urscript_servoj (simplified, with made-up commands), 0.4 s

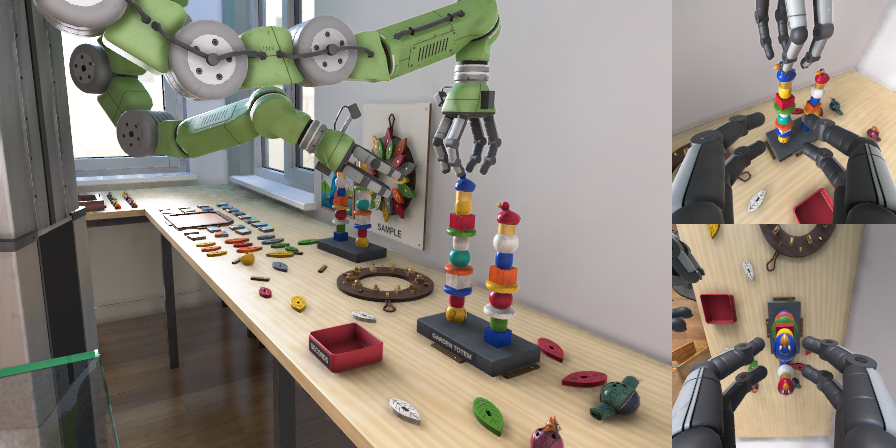R joints -20 60 26 24 125 142 121, 660 14 1096, 0 0 -100, 92 40 0, 40, tips 18 -28 146, 18 28 146, -18 28 146, -18 -28 146. L joints -31 -67 96 76 137 59 -76, 523 35 1066, 86 -11 -49, -13 -99 0, 42, tips 18 29 147, 18 -29 147, -18 -29 147, -18 29 147. Torso joints 755. Base. Camera 325 -881 1191, 10 97 -22, 99 -11 1
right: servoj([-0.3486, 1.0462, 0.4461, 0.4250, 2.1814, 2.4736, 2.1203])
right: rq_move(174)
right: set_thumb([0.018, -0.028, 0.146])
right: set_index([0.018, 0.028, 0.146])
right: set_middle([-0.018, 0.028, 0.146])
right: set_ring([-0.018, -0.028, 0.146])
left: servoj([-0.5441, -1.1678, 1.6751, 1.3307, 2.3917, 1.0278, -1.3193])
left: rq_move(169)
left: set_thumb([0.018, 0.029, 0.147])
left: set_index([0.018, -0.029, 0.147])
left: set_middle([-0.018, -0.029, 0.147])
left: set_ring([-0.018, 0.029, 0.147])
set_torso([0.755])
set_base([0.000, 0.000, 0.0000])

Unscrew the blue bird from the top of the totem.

right: servoj([-0.3495, 1.0086, 0.3959, 0.4852, 2.2245, 2.4157, 2.1641])
right: rq_move(201)
right: set_thumb([0.018, -0.021, 0.146])
right: set_index([0.018, 0.021, 0.146])
right: set_middle([-0.018, 0.021, 0.146])
right: set_ring([-0.018, -0.021, 0.146])
left: servoj([-0.5444, -1.1686, 1.6748, 1.3317, 2.3912, 1.0275, -1.3187])
left: rq_move(168)
left: set_thumb([0.018, 0.030, 0.147])
set_base([0.000, 0.000, 0.0001])
